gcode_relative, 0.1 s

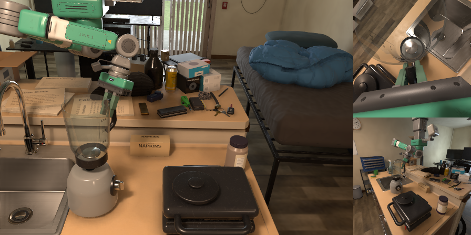R 133 -361 325, -28 -35 -89, -78 62 1, 18. Base. Camera 296 -1264 801, 6 88 -48, 100 -4 5

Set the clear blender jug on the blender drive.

G91 G1 X-1.4 Y-0.9 Z-4.3 A0.0 B-0.2 C0.4 S0.0
